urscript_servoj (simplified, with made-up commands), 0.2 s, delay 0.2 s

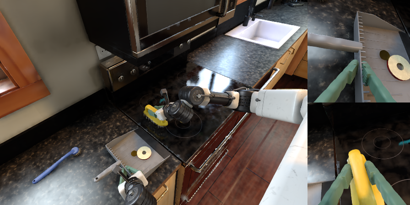R joints 68 26 -52 106 -62 -82 -59, 676 -180 100, 79 -10 -61, -12 -99 1, 25. L joints 60 40 -75 122 0 -69 -102, 553 116 32, 75 -22 -63, -18 -98 13, 2. Torso joints 513. Camera 197 243 759, 54 -49 -68, -70 -71 -5
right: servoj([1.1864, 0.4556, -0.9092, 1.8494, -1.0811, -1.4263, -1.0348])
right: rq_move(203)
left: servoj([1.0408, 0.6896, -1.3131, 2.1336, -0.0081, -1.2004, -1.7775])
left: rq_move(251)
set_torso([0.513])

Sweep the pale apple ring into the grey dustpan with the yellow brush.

right: servoj([1.4219, 0.5671, -1.1783, 1.6003, -0.7184, -1.0990, -1.2164])
right: rq_move(255)
left: servoj([1.0392, 0.6916, -1.3142, 2.1339, -0.0034, -1.1948, -1.7771])
left: rq_move(254)
